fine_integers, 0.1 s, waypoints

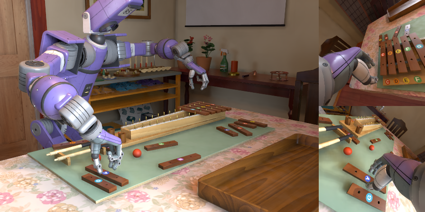R 491 -474 42, 0 0 -100, 25 97 0, 33, tips 15 23 124, 24 71 125, 6 71 125, -10 40 66. L 460 389 153, 0 0 -100, -99 -11 0, 36, tips 15 -22 124, 24 -73 125, 7 -72 125, -10 -40 66. Base. Camera 1045 -1214 448, -44 87 -23, 89 45 0
49085,-47443,4247,3949,31121,-16,3338,1508,2294,12442,2418,7116,12519,637,7149,12537,-986,4021,6583,46011,38938,15271,-23353,20998,33,3557,1483,-2170,12438,2400,-7250,12519,663,-7204,12527,-1006,-3993,6610,0,0,0

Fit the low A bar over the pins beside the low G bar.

49169,-47446,3152,3888,31173,-36,3282,1519,2277,12444,2415,7079,12518,634,7111,12543,-988,4011,6519,46008,38873,15261,-23422,20929,33,3554,1471,-2244,12439,2396,-7160,12516,659,-7164,12522,-1005,-3992,6620,3,7,1
